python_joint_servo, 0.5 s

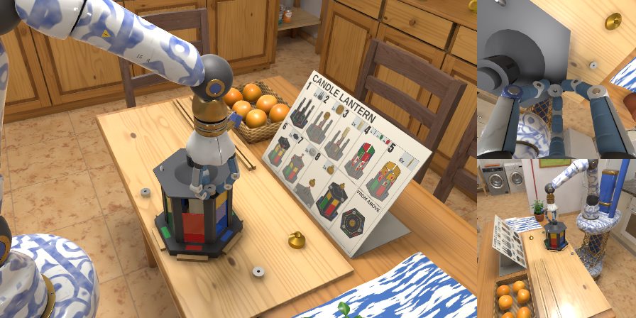R joints -22 21 -48 111 22 57 77, 453 -115 204, 3 4 -100, -39 -92 -5, 23, tips 0 -21 147, 16 8 146, -15 11 146. Torso joints 500. Base. Camera -13 -537 763, 63 48 -61, 62 -78 3
arm.servo_j([-0.380, 0.363, -0.832, 1.934, 0.382, 0.988, 1.338])
arm.gripper.move(0.023)
arm.move_thumb(0.000, -0.021, 0.147)
arm.move_index(0.016, 0.008, 0.146)
arm.move_middle(-0.015, 0.011, 0.146)
torso.move(0.500)
base.move(0.000, 0.000, 0.000)

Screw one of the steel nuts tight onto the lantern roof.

arm.servo_j([-0.300, 0.336, -0.734, 1.900, 0.323, 1.026, 0.879])
arm.gripper.move(0.028)
arm.move_thumb(0.000, -0.022, 0.146)
arm.move_index(0.020, 0.011, 0.146)
arm.move_middle(-0.019, 0.011, 0.146)
